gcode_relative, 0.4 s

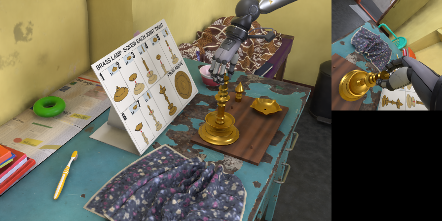R 486 -305 210, 0 -1 -100, 76 65 0, 24, tips 14 20 105, 18 57 105, 4 57 105, -11 52 102. Base. Camera 750 629 734, -8 -83 -55, -100 9 1

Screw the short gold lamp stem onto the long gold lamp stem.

G91 G1 X0.2 Y-0.2 Z-0.3 A0.4 B0.1 C46.8 S29.1
M100 (thumb) -0.8 -1.9 0.5
M100 (index) 0.1 2.5 0.2
M100 (middle) -0.1 1.4 0.1
M100 (ring) 0.0 2.3 0.0
